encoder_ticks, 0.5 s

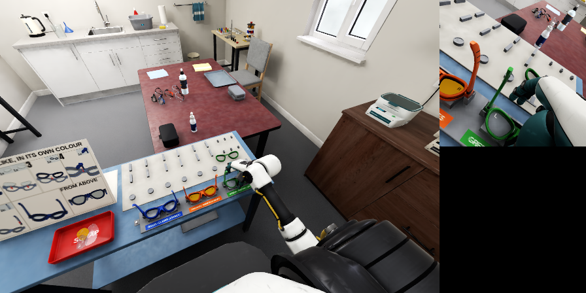R joints -6 20 115 31 -68 3, 414 -251 56, -1 20 -98, 99 16 3, 74, tips 15 4 124, 24 92 126, 6 94 125, -10 40 66, -22 39 60. Torso joints 462. Base. Head -23 47. Camera 63 -35 714, 63 -26 -73, -39 -92 0
1977,2270,3353,2395,1269,2079,74,15,4,124,24,92,126,6,94,125,-10,40,66,-22,39,60,462,0,0,2048,1787,2584

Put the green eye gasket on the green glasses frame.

1999,2270,3371,2370,1243,2124,33,15,25,124,24,70,125,6,70,125,-10,40,66,-21,39,60,462,0,0,2048,1787,2584
